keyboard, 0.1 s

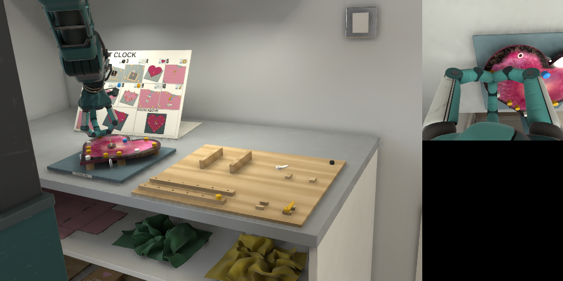R -368 407 1323, 0 100 0, 48 0 -88, 0, tips 0 -7 135, 8 4 135, -8 5 135. Base. Camera 1314, -2 32 95, 100 7 0

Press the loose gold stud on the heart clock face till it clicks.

> d6 r7 s8 z2 thumb 0 -4 1 index 4 3 1 middle -4 3 1
